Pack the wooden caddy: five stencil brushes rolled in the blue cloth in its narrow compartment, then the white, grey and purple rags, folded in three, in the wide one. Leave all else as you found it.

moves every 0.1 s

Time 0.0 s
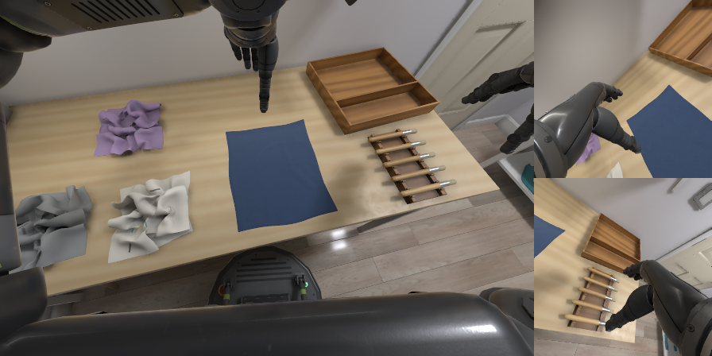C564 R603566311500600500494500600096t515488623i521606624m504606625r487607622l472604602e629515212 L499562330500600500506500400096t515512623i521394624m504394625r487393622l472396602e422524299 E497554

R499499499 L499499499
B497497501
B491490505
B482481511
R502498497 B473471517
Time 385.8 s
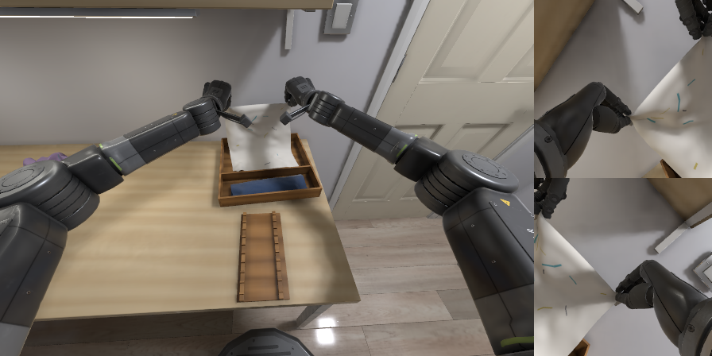C546 R521574414490569571463431562000t515540625i521553626m504549627r488547622l472549610e584561303 L466574406490569571482569430000t514462625i523450626m503450626r488453622l472451609e414562295 E497536

hold
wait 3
R501500495499500500500 L500500495499500500500
R501503490 L501503491
R502504487498500500500 L501504488498500499500
R502505487e508500497 L502505487
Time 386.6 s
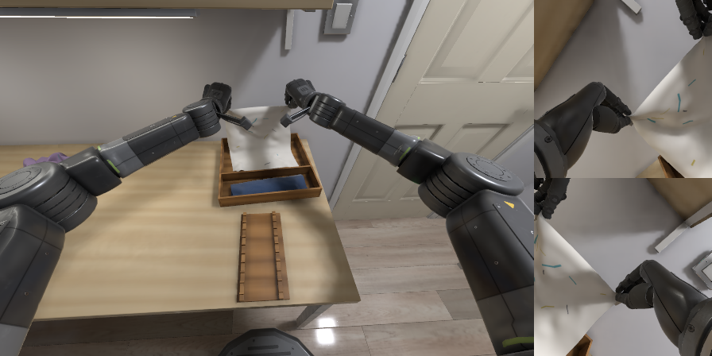C546 R522575411490570570463432563000t515540625i521553626m504549627r488547622l472549610e587562302 L467575404490570570482568429000t514462625i523450626m503450626r488453622l472451609e413563294 E497536

R502505488498500500500 L501505487498500500500
R502506488498500499500 L501506488498500500500
R501507489497500499500 L501506489497500500500
R502507489497500499500 L501507489497500500500
R501508489497500500500 L501508489497500500500
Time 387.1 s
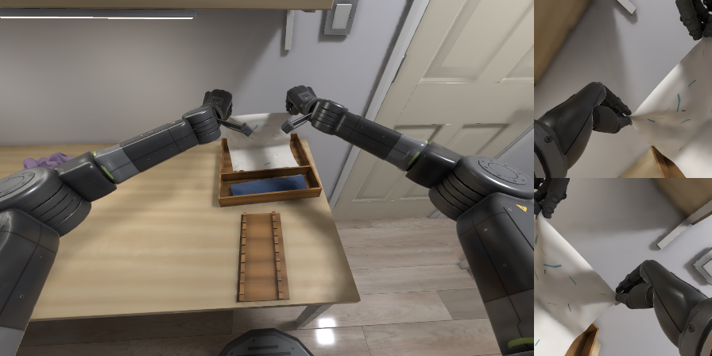C546 R522578407491573568463434565000t515540625i521553626m504549627r488547622l472549610e591562300 L468578399490573568483566427000t514462625i523450626m503450626r488453622l472451609e410564293 E497536

R501508490497500500500 L500508490497500499500
R501508491497500500500 L501508491497500499500
R502508491497500499500 L501508491497500500500
R502508490497500499500 L501508490496500500500
R501508490496500499500 L501508490
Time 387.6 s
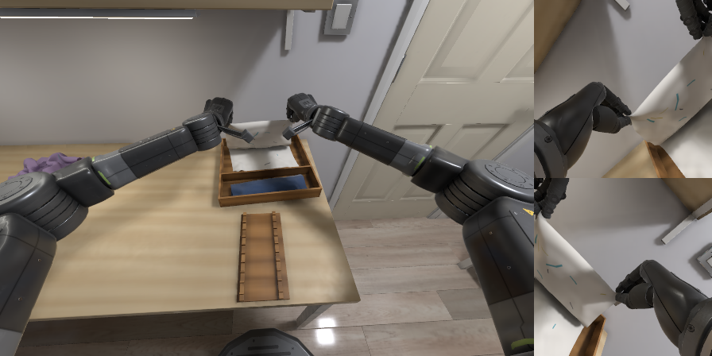C546 R523583402491576564462438569000t515540625i521553626m504549627r488547622l472549610e594563299 L468583395491576564483562424000t514462625i523450626m503450626r488453622l472451609e409566292 E497536

R501508490 L501508490497500499500
R501508490497500499500 L501508490497500499500e497500499
R501508490497500500500 L500508490496500500500
R502508490496500500500 L501508490496500500500
R502508490496500500500 L501507491496500500500
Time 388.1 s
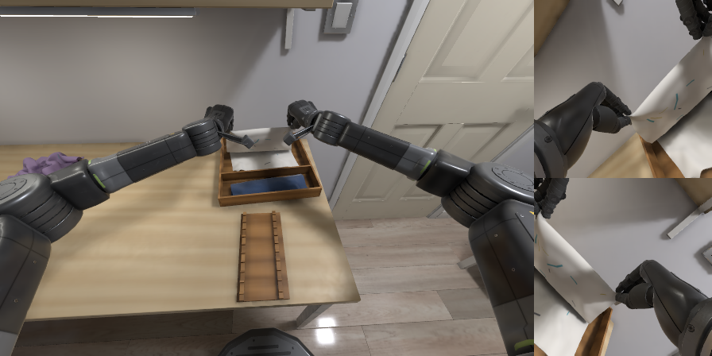C546 R524588397492580559462442572000t515540625i521553626m504549627r488547622l472549610e596563298 L469588389491580559484557420000t514462625i523450626m503450626r488453622l472451609e407566291 E497536

R502508490496500499500 L501508490496500499500
R501508491496500499500 L501508490496501499500
R501508491495500499500 L501508490495500499500
R501508491495500499500 L501508491495500500500
R502507490495500499500e502495499 L501508490495500500500
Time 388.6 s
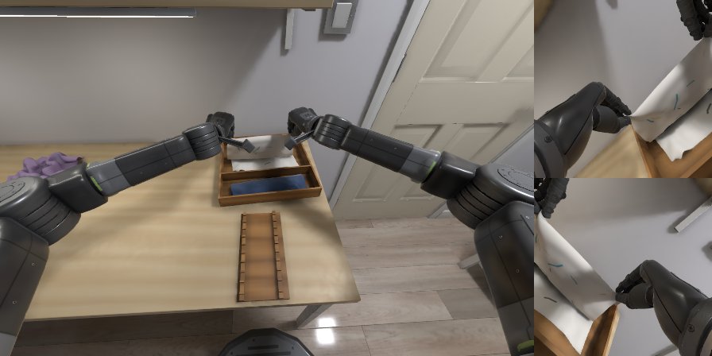C546 R524592393492584554461448576000t515540625i521553626m504549627r488547622l472549610e598563297 L469592386493584554484552416000t514462625i523450626m503450626r488453622l472451609e406567290 E497536

R502508490495500499500e503495499 L501508490496500499500
R502507490496500499500e502496499 L501507490496500499500
R502509490495500499500 L501509491495500499500
R502507491495500500500 L501507491495500500500
R501508491495500500500 L501508490495500500500
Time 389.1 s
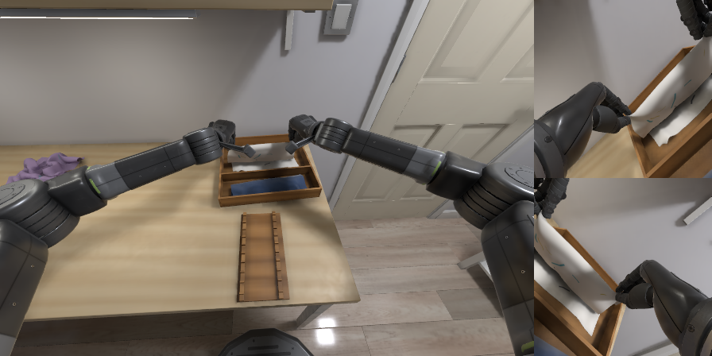C546 R525598389494588546461455580000t515540625i521553626m504549627r488547622l472549610e599562296 L470598381494588546485545412000t514462625i523450626m503450626r488453622l472451609e405568290 E497536

R501509490496500499500 L501508490495500500500
R501508490496500499500 L501508491495500499500
R502508490495500499500 L501508491496500499500
R502507491495500499500 L501507491496500499500
R501506492496500499500 L501507491496500500500
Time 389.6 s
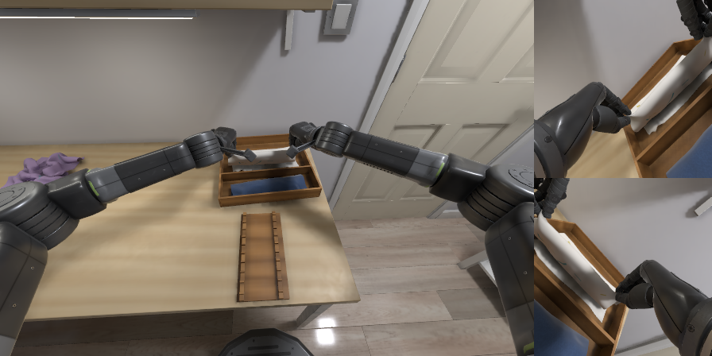C546 R526602384495592539460462584000t515540625i521553626m504549627r488547622l472549610e600562295 L471602376495592539485538409000t514462625i523450626m503450626r488453622l472451609e404569289 E497536

R501503495
R501501497499500500500 L500501497
hold
R500499499
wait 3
R500502500499500500500 L499502500499500499500
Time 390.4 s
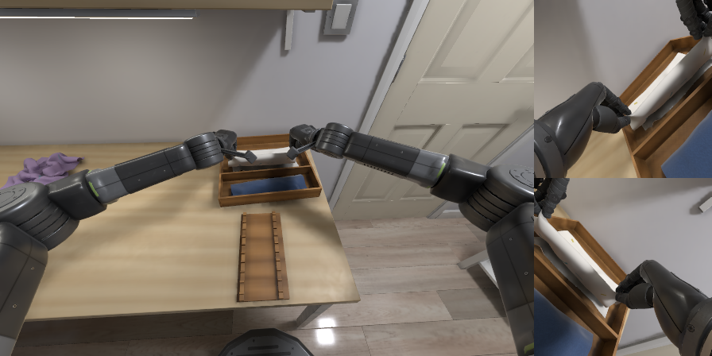C546 R526604383495593537460464584000t515540625i521553626m504549627r488547622l472549610e601562295 L471603375494593537485536408000t514462625i523450626m503450626r488453622l472451609e405569289 E497536

R500505502498500500500 L499505501497500499500
R500508503497500499500 L499508503e503499503
R500507503497500499500 L500507503497500500500
R500507503497500499500 L500507504497500500500
R500505504497500500500 L499505504497500499500
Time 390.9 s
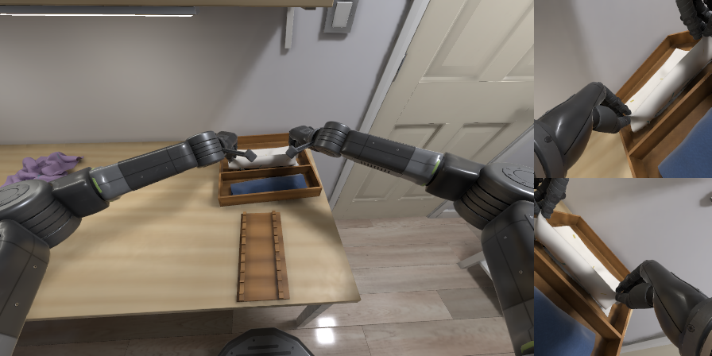C547 R526606384496594533460468586000t515540625i521553626m504549627r488547622l472549610e599562296 L471606376495594533486532406000t514462625i523450626m503450626r488453622l472451609e406568290 E497536

R500505505497500500500 L499505505497500499500
R500505506 L499505505
R500505506498500499500 L500505506498501500500
R500505506498500499500 L499505506498501500500
R499504507498500500500 L499505507498500500500
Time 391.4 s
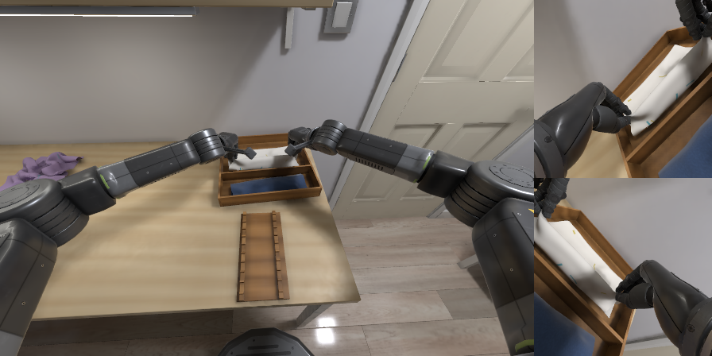C546 R526610387496596528460472587000t515540625i521553626m504549627r488547622l472549610e595562298 L471610379496596529485528405000t514462625i523450626m503450626r488453622l472451609e408569291 E497536

R499504507498500500500e490497505 L499504507498500500500
R499504507498500500500 L499504507498500500500
R500503507498499499500 L499503507497500500500
R499503507498499499500 L498503507497501500500
R499502508498499499500 L498502508
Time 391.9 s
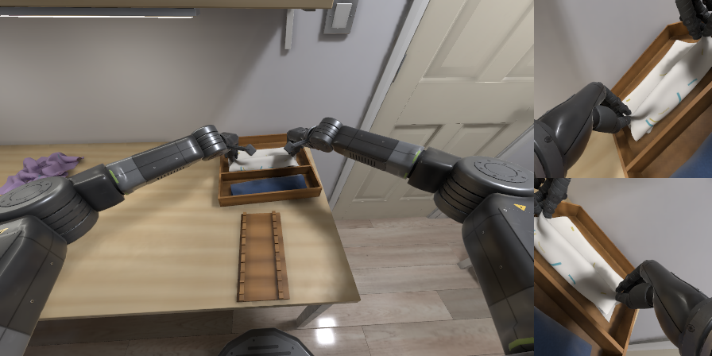C546 R526613391497597525459476588000t515540625i521553626m504549627r488547622l472549610e591562300 L471613383496597524485523404000t514462625i523450626m503450626r488453622l472451609e411569293 E497536

R499501508498499499500 L498502508499502500500
R499501508498498499500 L498502508498501500500
R499501508498498500500 L498501508498501500500
R499501507498499500500 L499500507498501500500
R500501504 L499500504
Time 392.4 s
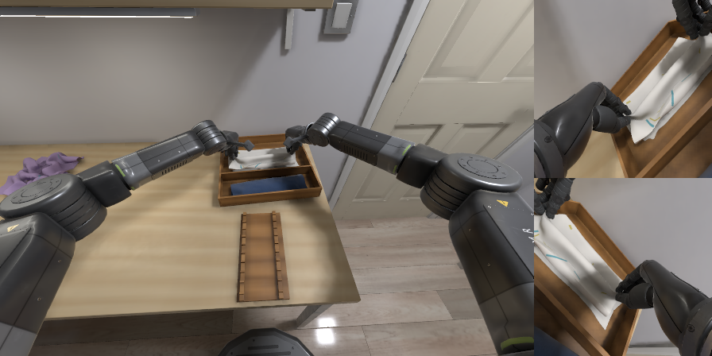C546 R525614395497598521457479588000t515540625i521553626m504549627r488547622l472549610e586562302 L470614387497598521483521404000t514462625i523450626m503450626r488453622l472451609e415569294 E497536

R500499501
hold
hold
hold
R500497499502500500500 L499497500501500500500
R500495500503500500500 L499495500503501500500
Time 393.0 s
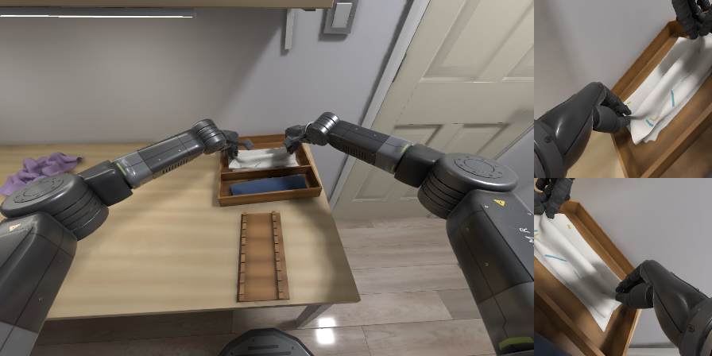C546 R525614396497598522457479588000t515540625i521553626m504549627r488547622l472549610e585562302 L470614388497598521483520404000t514462625i523450626m503450626r488453622l472451609e415569294 E497536

R500494500504500500500 L500493501504501500500
R500493501504500500500 L499494500505500501500
R500494501504500501500 L500494500504500501500
R500494501504500501500 L499494500504500501500
R500494500505500500500 L499494501504500500500
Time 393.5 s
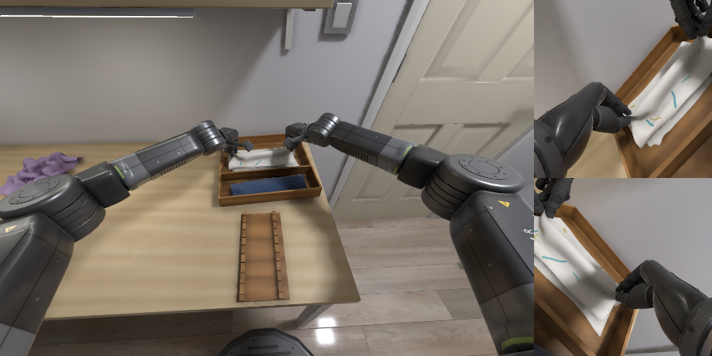C546 R525612397496596528457473586000t515540625i521553626m504549627r488547622l472549610e587562302 L470611389496596528482527405000t514462625i523450626m503450626r488453622l472451609e414569294 E497536

R500494500505500500500 L499494501504500500500
R500495501504500501500 L500495502504500501500
R500495503504500501500 L499495503504500501500
R499496505 L499496504504500501500
R499497506503500500500 L498497505503500500500
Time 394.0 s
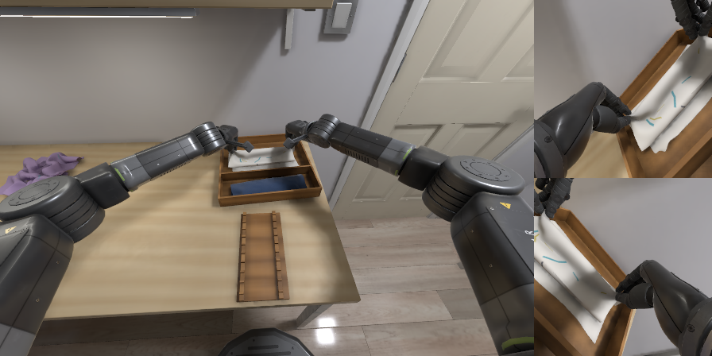C546 R525610399495594534457467584000t515540625i521553626m504549627r488547622l472549610e588563302 L470610391495594534482533407000t514462625i523450626m503450626r488453622l472451609e413569293 E497536

R499497506 L498497507502500500500e505497502
R500498507503500500500 L498498508502500500500e506497503
R499498508 L499497508502500500500
R499499508502500500500 L498498508502500501500
R498497509502500500500 L498497509503500501500
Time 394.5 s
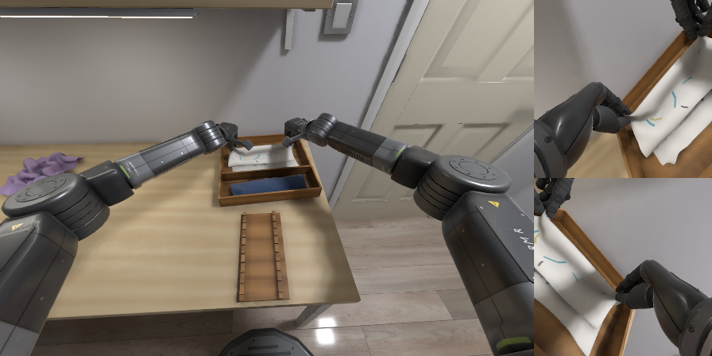C546 R524609403495593537457465583000t515540625i521553626m504549627r488547622l472549610e584563303 L469609395495593537482535408000t514462625i523450626m503450626r488453622l472451609e415569294 E497536

R499497508503500500500 L498498509
R499498508 L498498508502500500500
R499498507502500500500 L498498507502500500500
L499498504
R500498501501500500500
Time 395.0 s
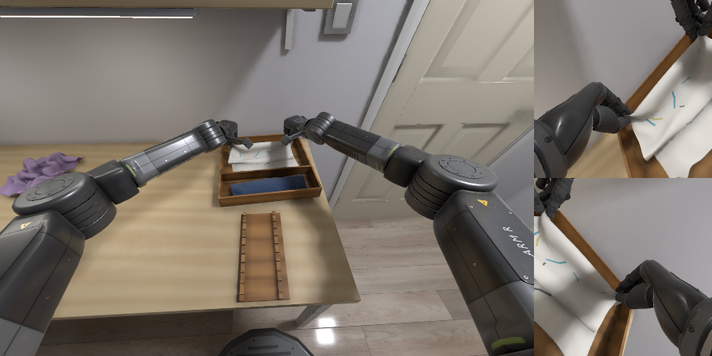C546 R524609407495592540457462582000t515540625i521553626m504549627r488547622l472549610e581564304 L469609400494592540481538410000t514462625i523450626m503450626r488453622l472451609e418569295 E497536

hold
hold
R500499498
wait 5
R500500499499500500500 L499500499499500500500
R500502499498500500500 L500502500498500500500
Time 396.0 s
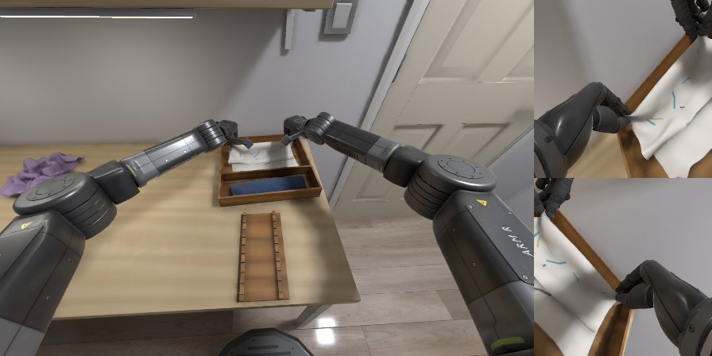C546 R524609408495592539457462582000t515540625i521553626m504549627r488547622l472549610e581564304 L469609400495592539482538409000t514462625i523450626m503450626r488453622l472451609e418569295 E497536

R500504499497500500500 L500503500497500499500
R501504499496500500500 L500504499497500499500
R501504499496500499500e492497503 L500503499496500499500
R501503499497500499500e492497503 L500504499496500500500
R500503498497499499500 L500503499497500500500
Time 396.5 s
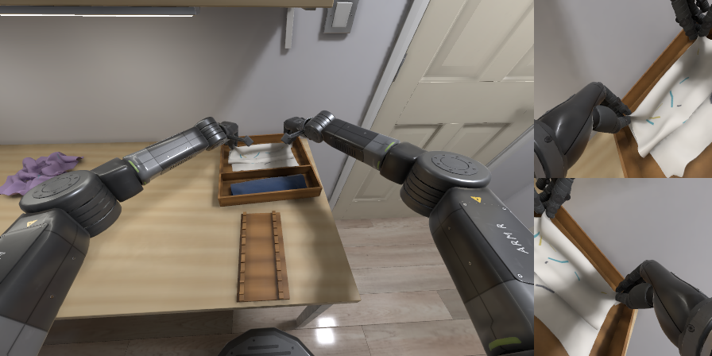C546 R524612408495594534457467584000t515540625i521553626m504549627r488547622l472549610e578563304 L469612400495594533482532407000t514462625i523450626m503450626r488453622l472451609e420569296 E497536

R500502497497499499500 L500502497497501500500
R501502495497499499500 L501502496497502500500
R501501495497498499500 L500500496497502500500
R501500495498497499500 L501500495498502500500
R501500494498497499500 L501500495498502501500
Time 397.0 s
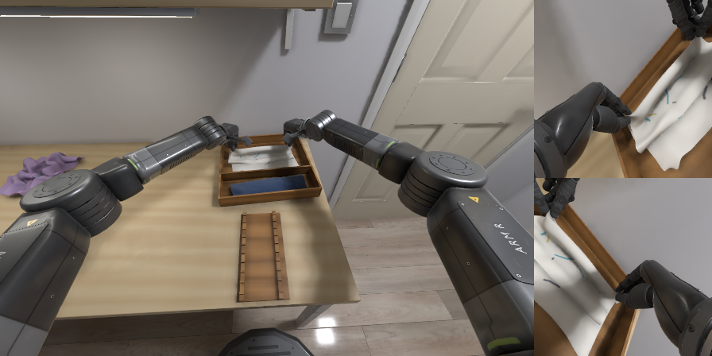C546 R524613406496595529453472584000t515540625i521553626m504549627r488547622l472549610e577563305 L469613398497595529479528406000t514462625i523450626m503450626r488453622l472451609e420568296 E497536

R501500494498498499500 L501500494497503501500
R500500494497498499500 L500500495497503501500
R500500494498498499500 L500500494497503500500
R500500494498497499500 L500501494498502500500
R501500494498497499500 L501500494498502500500
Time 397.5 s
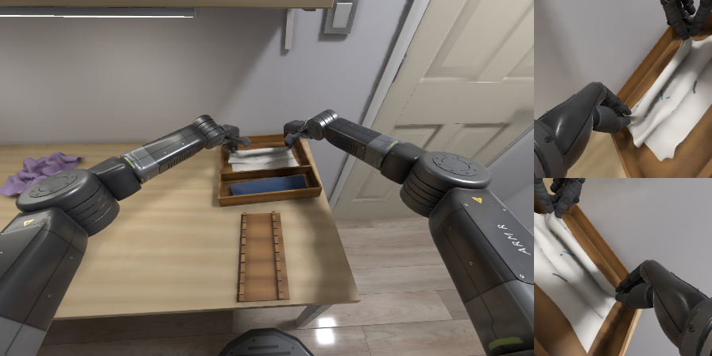C546 R524614404496597525450476583000t515540625i521553626m504549627r488547622l472549610e578563304 L470614396497597525475524406000t514462625i523450626m503450626r488453622l472451609e420568296 E497536

R500500494497498499500 L501500495497502500500
R501500494497498499500 L501500495497503500500
R500499494497498499500 L501499494497502500500
R501499493497499499500 L501499493497501500500
R501499493497500499500 L501499493497500500500
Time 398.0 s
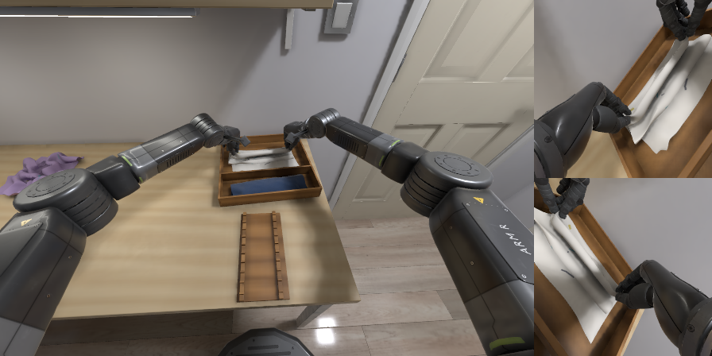C546 R525614401497598520447481583000t515540625i521553626m504549627r488547622l472549610e579563304 L470614394497598520472519406000t514462625i523450626m503450626r488453622l472451609e419567296 E497536

R501499493497500499500 L501500493497500500500
R500499493497500499500 L501500493496500500500
R501499492496500499500 L501499493496500499500
R501499492496500500500 L502499493496500499500
R501499493497500500500 L502499493497500499500
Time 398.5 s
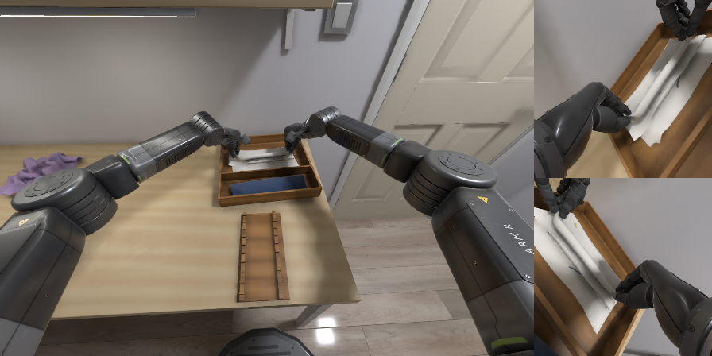C546 R525615398498599514447487584000t515540625i521553626m504549627r488547622l472549610e579562304 L471615390498599514473513405000t514462625i523450626m503450626r488453622l472451609e419567296 E497536

R500499493497500500500 L502500493497500500500
hold
R500499497 L500499497
hold
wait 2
R500495496501500500500 L500495497501500500500e498496500
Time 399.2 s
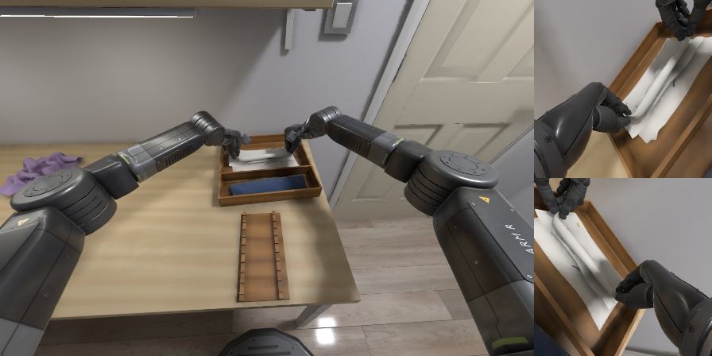C546 R525615397498599512447489584000t515540625i521553626m504549627r488547622l472549610e580562304 L472615389498599512473511404000t514462625i523450626m503450626r488453622l472451609e419567296 E497536

R501491494503500500500 L500492494503500500500e494495499
R502488493504500500500 L500489492504500500500
R501489492504500500500 L500489492504501500500
R501490492504500501500 L500489493504500501500
R501490493504500501500 L500489493504500501500
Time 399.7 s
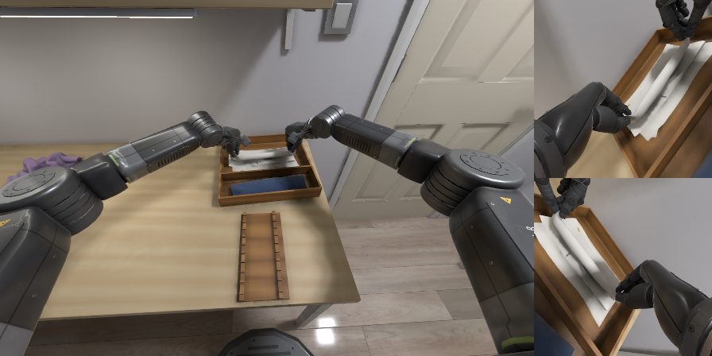C546 R526611394497598519447483583000t515540625i521553626m504549627r488547622l472549610e586560303 L472610387498598519472517405000t514462625i523450626m503450626r488453622l472451609e415565295 E497536

R502489493504500501500 L500489493504500501500
R502489492504500500500e510493496 L500490492504500500500
R502490492504500500500e510493496 L500491492504500500500
R501491491503501501500 L500492491503499500500
R501493490503502501500 L500493490503498500500
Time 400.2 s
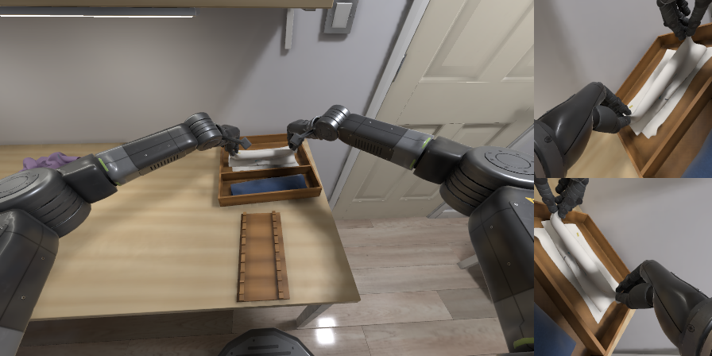C546 R526606391497597525448477582000t515540625i521553626m504549627r488547622l472549610e592557300 L472606383497597525473523407000t514462625i523450626m503450626r488453622l472451609e410564293 E497536

R502493489503502501500 L501493490503498500500
R502494488503502501500 L501494489503498500500
R502495488502503501500 L501494488503497500500
R502495489502503501500 L501494488503497499500
R501495489502503501500 L500495488503497499500
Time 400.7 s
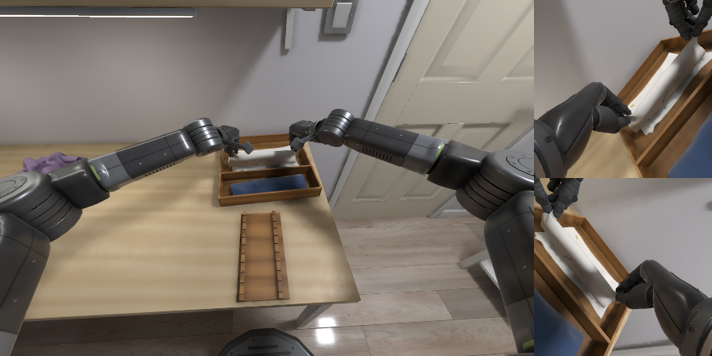C546 R527604386496596529452473584000t515540625i521553626m504549627r488547622l472549610e597557297 L473604378497595530477528407000t514462625i523450626m503450626r488453622l472451609e407565291 E497536

R502495489503502501500 L500495489502498500500
R501495488503502501500 L501495489503498500500e496498498
R502495489503502501500 L501495490503497500500
R501496490502502501500 L500497490503497500500
R501500493502502501500 L500500493
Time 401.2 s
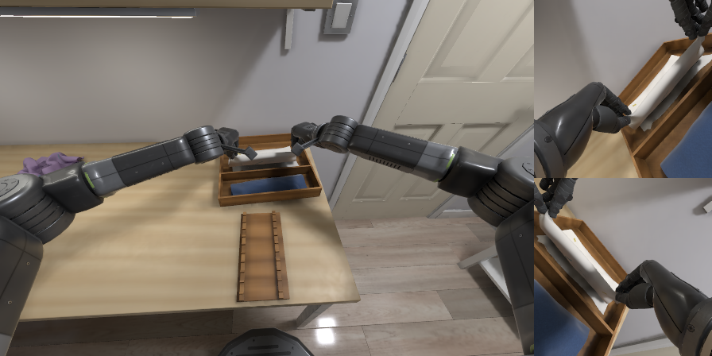C546 R528602382496594533456468584000t515540625i521553626m504549627r488547622l472549610e601558295 L473602374495594534481532407000t514462625i523450626m503450626r488453622l472451609e405565290 E497536

R500504496502501501500 L500504496502499500500
R500508499e500504500 L500507499502500500500
R500509501502500500500e499504500 L500510500502500500500
R500508502502500500500 L499509502
R499508503502500500500 L498508503501500500500
